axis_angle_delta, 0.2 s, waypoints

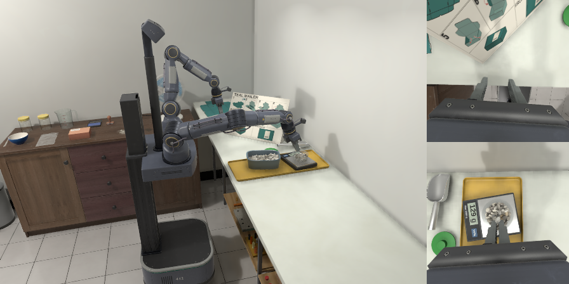R 731 -203 108, 40 6 -91, 14 -99 0, 4. L 389 280 183, 17 0 -98, 0 -100 0, 46. Base. Camera 47 -1743 935, 12 90 -43, 99 -16 -4

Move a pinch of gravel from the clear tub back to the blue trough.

right position: -0.6 0.2 0.1; rotation: -0.01 1.00 0.02 0.3; gripper: 0.7
left position: 0.0 0.0 0.0
base: 0.0 0.0 0.0
